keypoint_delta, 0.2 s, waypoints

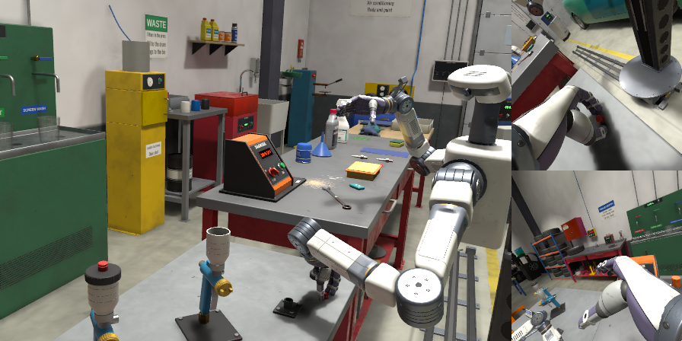R 349 183 1631, -46 43 -78, -88 -31 35, 96, tips 15 -12 123, 21 106 124, 4 106 125, -13 107 122, -28 104 102. L 229 636 1228, 0 100 0, -64 0 -77, 30, tips 15 -24 124, 23 -69 125, 6 -69 125, -10 -40 66, -22 -39 60. Base. Camera 654, 1 24 97, 100 -5 0

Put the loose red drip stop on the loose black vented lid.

L500500500503500503497500496t500498500i500502500m500502500r500500500l500500500
